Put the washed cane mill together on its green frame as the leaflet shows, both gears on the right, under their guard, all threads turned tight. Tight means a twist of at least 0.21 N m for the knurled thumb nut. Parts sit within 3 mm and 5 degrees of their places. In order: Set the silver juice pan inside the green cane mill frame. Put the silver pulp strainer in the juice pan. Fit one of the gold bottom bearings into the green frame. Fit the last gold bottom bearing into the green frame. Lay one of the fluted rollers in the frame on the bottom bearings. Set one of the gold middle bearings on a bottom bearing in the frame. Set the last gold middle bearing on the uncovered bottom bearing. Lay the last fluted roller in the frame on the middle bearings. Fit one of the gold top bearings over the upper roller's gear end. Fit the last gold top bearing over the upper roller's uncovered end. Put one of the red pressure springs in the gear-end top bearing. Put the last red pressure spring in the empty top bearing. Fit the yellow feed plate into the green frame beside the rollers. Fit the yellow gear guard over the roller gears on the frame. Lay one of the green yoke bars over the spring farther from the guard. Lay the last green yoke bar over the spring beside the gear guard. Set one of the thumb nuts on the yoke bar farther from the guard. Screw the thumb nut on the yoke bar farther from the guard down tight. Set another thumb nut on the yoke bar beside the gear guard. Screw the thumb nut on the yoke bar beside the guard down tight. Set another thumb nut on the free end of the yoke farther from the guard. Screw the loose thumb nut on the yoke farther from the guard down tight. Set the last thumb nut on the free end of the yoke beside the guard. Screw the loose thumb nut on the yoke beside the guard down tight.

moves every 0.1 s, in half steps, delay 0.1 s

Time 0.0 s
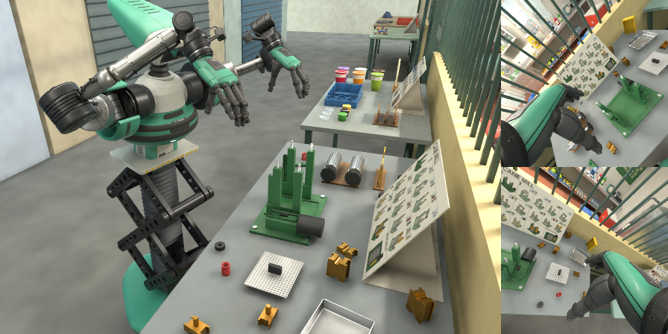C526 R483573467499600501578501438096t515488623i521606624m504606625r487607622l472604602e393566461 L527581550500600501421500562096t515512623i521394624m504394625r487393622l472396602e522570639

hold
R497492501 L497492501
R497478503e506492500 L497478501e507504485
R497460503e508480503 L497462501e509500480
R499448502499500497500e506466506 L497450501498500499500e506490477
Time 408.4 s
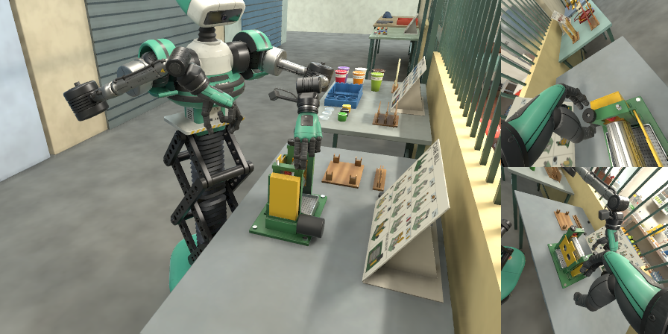C526 R478594499499600501595500531042t515518624i524576626m506576625r490541566l479539559e382577511 L535617499501600501514499599043t516482625i524425626m506424625r490460565l479461559e562581602

L500460500
L498460499
L500470500
L500484500
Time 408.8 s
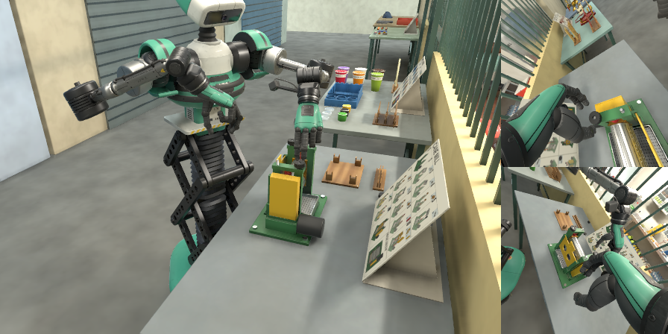C526 R478594499499600501595500531042t515518624i524576626m506576625r490541566l479539559e382577511 L535610499501600501514499599043t516482625i524425626m506424625r490460566l479461559e562579602

L500492500
hold
hold
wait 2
B500500497
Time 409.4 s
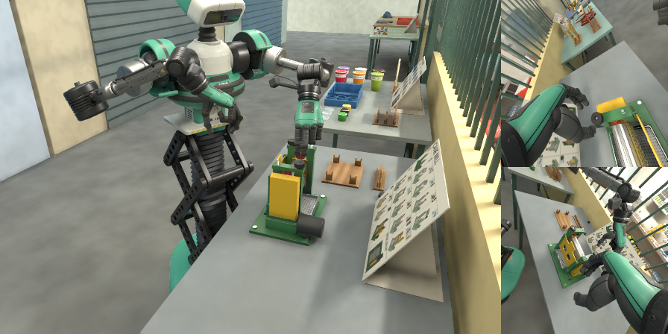C526 R478594499499600501595500531042t515518624i524576626m506576625r490541566l479539559e382577511 L535609499501600501514499599043t516482625i524425626m506424625r490460566l479461559e562578601

B498502487
B496504472
B494506458
B492508447
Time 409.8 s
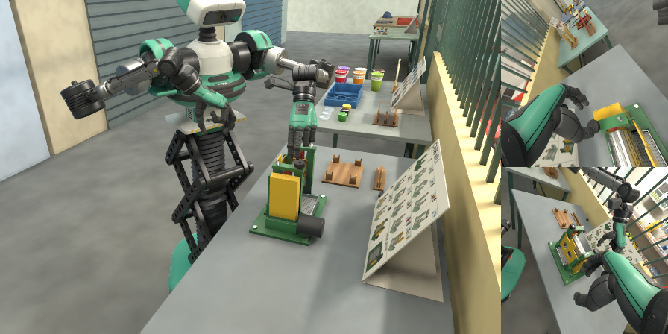C526 R469594499499600501597500524042t515518624i524576626m506576625r490541566l479539559e375577519 L527609495501600501521499598043t516482625i524425626m506424625r490460566l479461559e561578595

B490510437
B490511430
B490511427
B490511427
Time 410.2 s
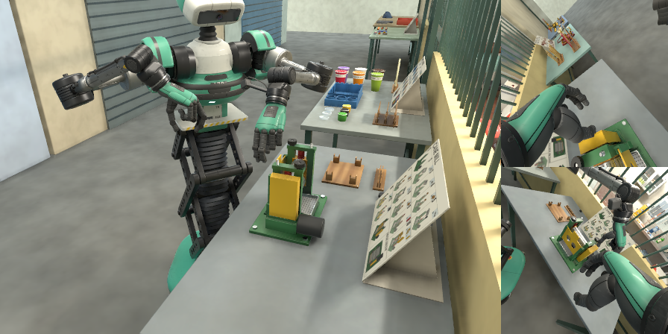C526 R450594504500600501600500507042t515518624i524576626m506576625r490541566l479539559e362577536 L506609491501600500538499593043t516482625i524425626m506424625r490460566l479461559e558578585

B490510429
B491509435
B492508445
B493507457
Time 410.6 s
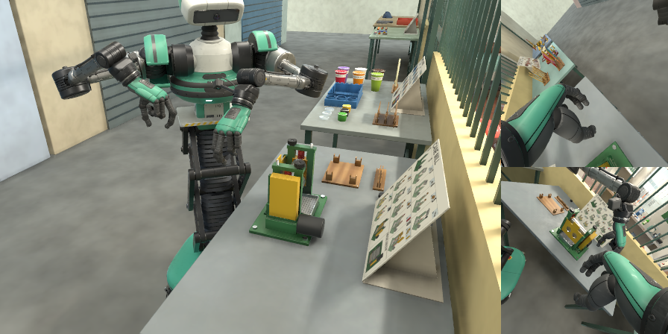C526 R427594515500600501599500485042t515518624i524576626m506576625r490541566l479539559e347577569 L478609489502600500557499582043t516482625i524425626m506424625r490460566l479461559e549578568

B495505470
B498502485
hold
hold
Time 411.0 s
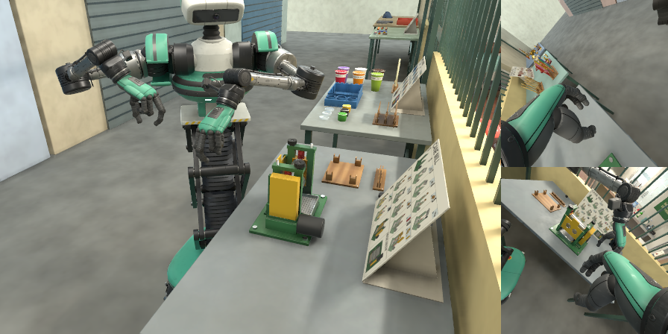C526 R422594518500600501598500479042t515518624i524576626m506576625r490541566l479539559e345577576 L472609490501600500561499579043t516482625i524425626m506424625r490460566l479461559e546578565

hold
hold
hold
hold
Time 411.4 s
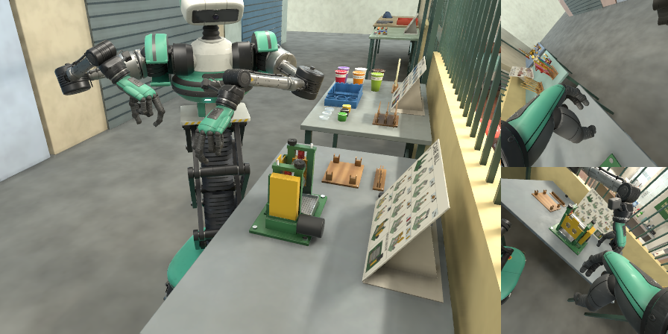C526 R422594518500600501598500479042t515518624i524576626m506576625r490541566l479539559e345577576 L472609490501600500561499579043t516482625i524425626m506424625r490460566l479461559e546578565

hold
L518494504500494500500t499501500i500499500m501499500
L541488510500486500500t499502500i500498500m501498500
L569482515500478500500
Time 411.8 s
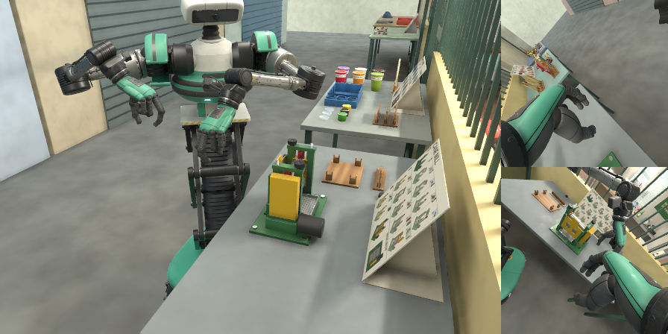C526 R422594518500600501598500479042t515518624i524576626m506576625r490541566l479539559e345577576 L476608490501600500557499582044t515483625i524424626m506424625r490460566l479461559e549578566

L589478519500472500500m500499500
L600476523500468500500
L604476524500466500500e565486545
L604478522502466501500e562484548
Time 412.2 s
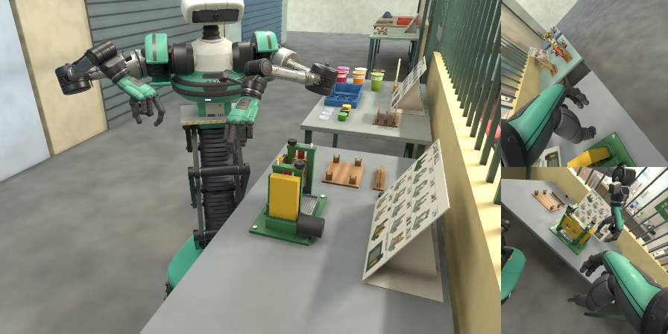C526 R422594518500600501598500479042t515518624i524576626m506576625r490541566l479539559e345577576 L496603495501600499537500593046t515484625i524423626m507423625r490460566l479461559e563576575

L606482523502464501500
L606484523503464499500
L608486523503464499500
L608488523500462500500
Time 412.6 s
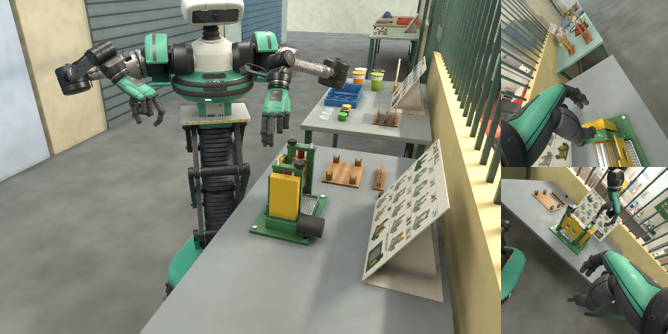C526 R422594518500600501598500479042t515518624i524576626m506576625r490541566l479539559e345577576 L516600500501600500515499599046t515484625i524423626m507423625r490460566l479461559e572575583

L608492523500462500500
L606496523501462498500e535488554
L606498523503462499500
L608500525503460499500
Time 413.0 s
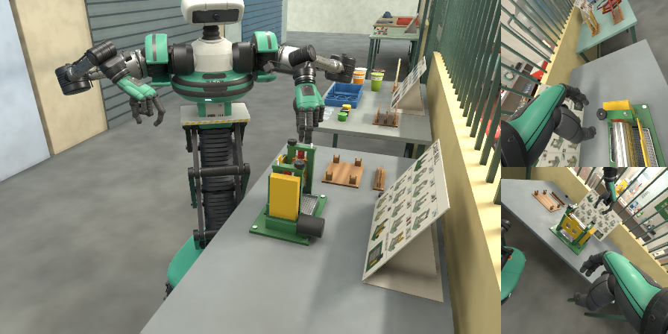C526 R422594518500600501598500479042t515518624i524576626m506576625r490541566l479539559e345577576 L539598505501600500486500599046t515484625i524423626m507423625r490460566l479461559e581573595

L608504525501460498500
L608506525500462500500
L607510527500462500500
L607514527501460498500
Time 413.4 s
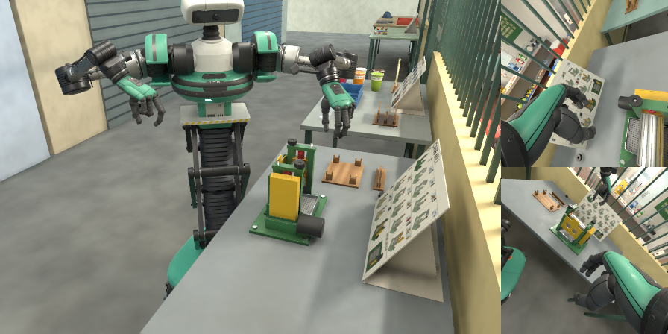C526 R422594518500600501598500479042t515518624i524576626m506576625r490541566l479539559e345577576 L562599511500600501458499591046t515484625i524423626m507423625r490460566l479461559e586573606

L604518529501460498500
L602520528500462500500
L604524530500464500500e509490537
L603526532501464498500
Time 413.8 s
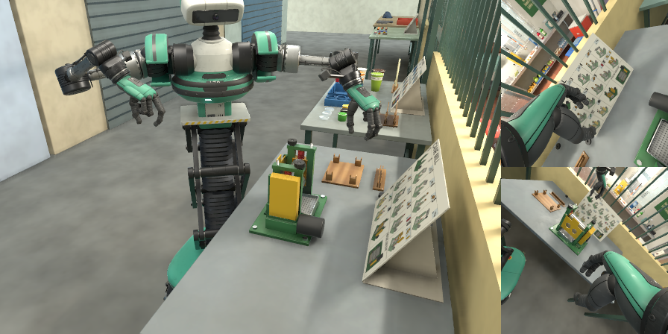C526 R422594518500600501598500479042t515518624i524576626m506576625r490541566l479539559e345577576 L587604518500600501432499573046t515484625i524423626m507423625r490460566l479461559e589572617

L601530534501464498500
L598536535501464498500
L596538534501464498500
L595540536499466497500
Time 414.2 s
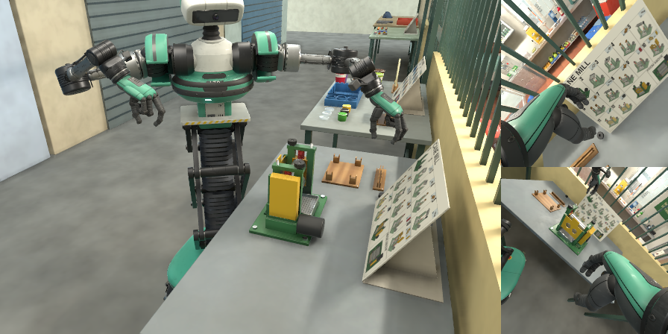C526 R422594518500600501598500479042t515518624i524576626m506576625r490541566l479539559e345577576 L608612525500600501415499552046t515484625i524423626m507423625r490460566l479461559e590571623

L592544539498468499500
L591548543500470500500
L587552542501472498500
L585554543501474498500
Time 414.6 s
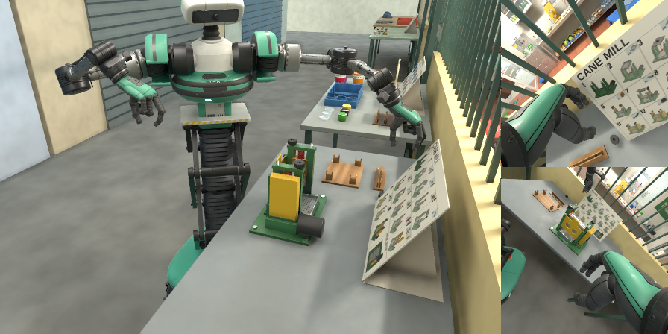C526 R422594518500600501598500479042t515518624i524576626m506576625r490541566l479539559e345577576 L627622534500600501405500532046t515484625i524423626m507423625r490460566l479461559e590572626

L582556546500476500500
L578558549498478499500
L574562550499480497500
L571564551501482498500
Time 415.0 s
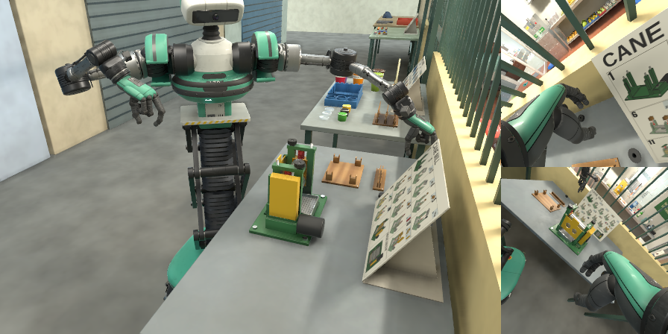C526 R422594518500600501598500479042t515518624i524576626m506576625r490541566l479539559e345577576 L642633543500600500401500517046t515484625i524423626m507423625r490460566l479461559e590573627

L569564553501484498500
L565566558501486498500
L561568558500490500500
L554568558498492499500
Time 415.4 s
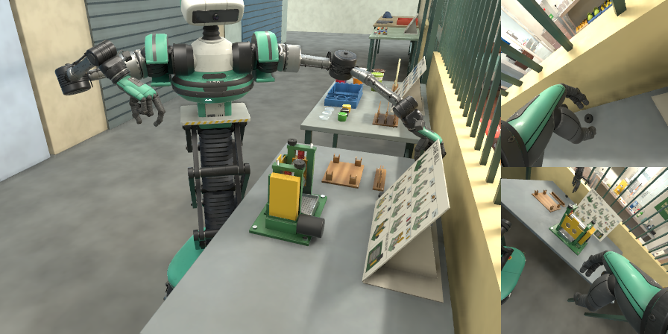C526 R422594518500600501598500479042t515518624i524576626m506576625r490541566l479539559e345577576 L659649556499600501400499505046t515484625i524423626m507423625r490460566l479461559e589577626

L547562554499494497500
L535546541
L523530527
L512516515
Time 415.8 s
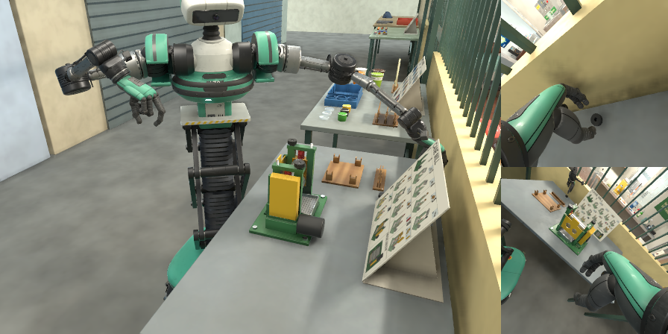C526 R422594518500600501598500479042t515518624i524576626m506576625r490541566l479539559e345577576 L667660565500600500400500503046t515484625i524423626m507423625r490460566l479461559e589580625

L504506506500498500500
hold
L500500500
hold
hold
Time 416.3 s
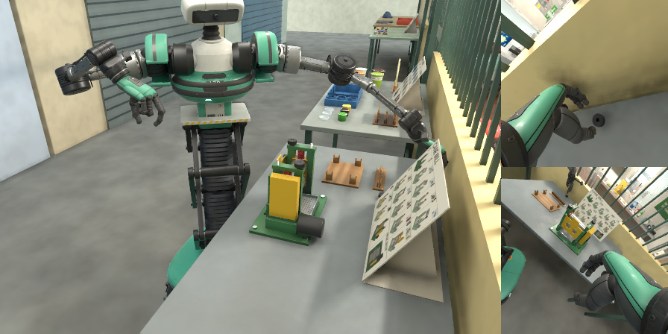C526 R422594518500600501598500479042t515518624i524576626m506576625r490541566l479539559e345577576 L667661566500600500400500502046t515484625i524423626m507423625r490460566l479461559e589581625

hold
L495514496
L491528495e496504486
L491536495
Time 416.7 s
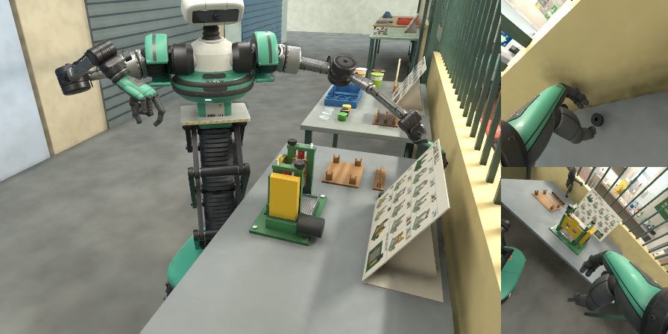C526 R422594518500600501598500479042t515518624i524576626m506576625r490541566l479539559e345577576 L666663565500600500400500502046t515484625i524423626m507423625r490460566l479461559e589581624

L496532494500502500500
L496534499
L500528500
hold
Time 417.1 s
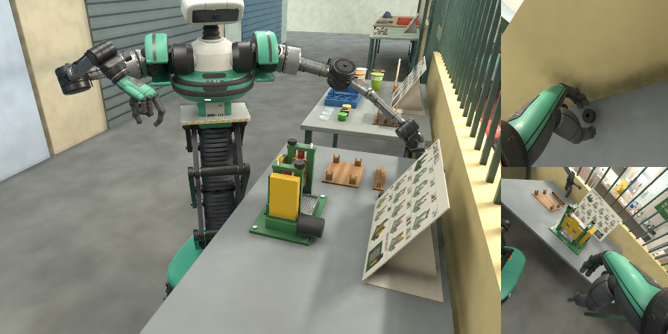C526 R422594518500600501598500479042t515518624i524576626m506576625r490541566l479539559e345577576 L666671565500600501400500502046t515484625i524423626m507423625r490460566l479461559e587585620

L500504500
hold
Lt500496500i500503500m500503500
Lt500494500i500506500m500505500
Lt500494500m500505500
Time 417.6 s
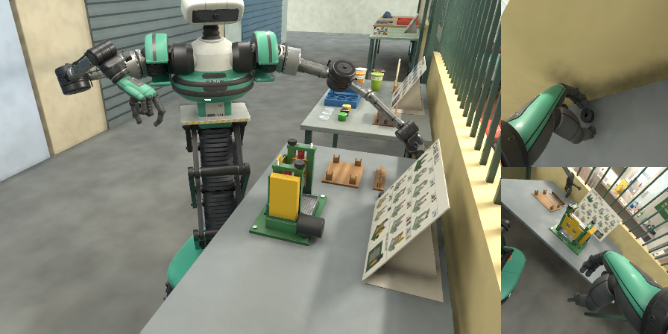C526 R422594518500600501598500479042t515518624i524576626m506576625r490541566l479539559e345577576 L666671565500600501400500502045t515483625i524423626m506423625r490460566l479461559e587585619

Lt500494500i500506500m500505500
Lt500495500i500506500m500505500
Lt500495500i500506500m500505500
Lt500495500i500506500m500505500
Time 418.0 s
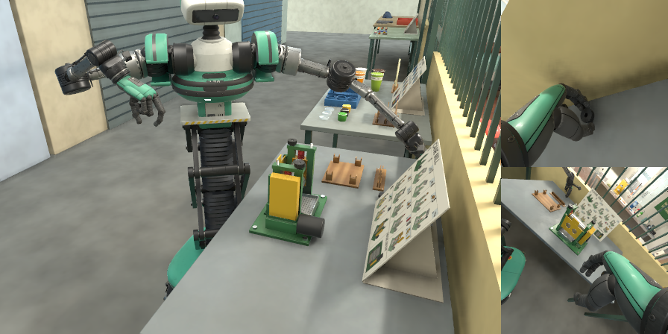C526 R422594518500600501598500479042t515518624i524576626m506576625r490541566l479539559e345577576 L666671565500600501400500502031t515476625i524431626m506430625r490460566l479461559e587585619

Lt500494500i500506500m500505500
Lt500498500i500502500m500501500
Lt501493498i499503499m500502499r500500499
Lt501487496i499505498m500504498r500500497l500500498
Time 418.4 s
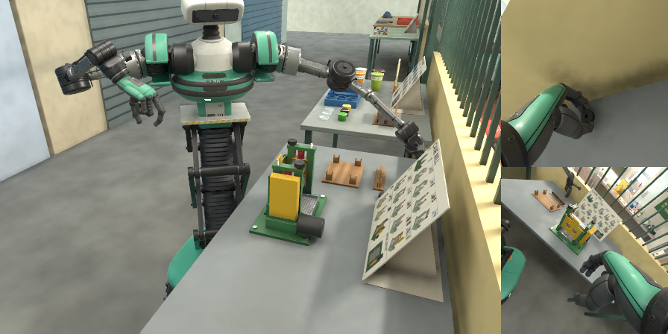C526 R422594518500600501598500479042t515518624i524576626m506576625r490541566l479539559e345577576 L666671565500600501400500502024t515474625i524436626m507433626r490460566l479461559e587585619

Lt501484495i499508497m499507497l501500497
Lr500500497
Li499509498m500508497r500500497l501499497
Li498507498r500500497
